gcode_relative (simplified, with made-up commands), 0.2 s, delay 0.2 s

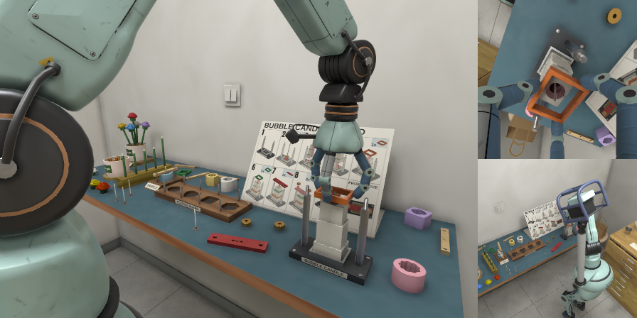R 387 -250 965, 2 2 -100, 98 -20 1, 63, tips 0 -31 146, 34 20 146, -41 24 146. Base. Camera -156 -291 1174, 87 41 -26, 42 -91 -2

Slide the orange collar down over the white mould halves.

G91 G1 X-1.5 Y-0.5 Z-18.5 A-0.5 B0.6 C0.5 S48.3
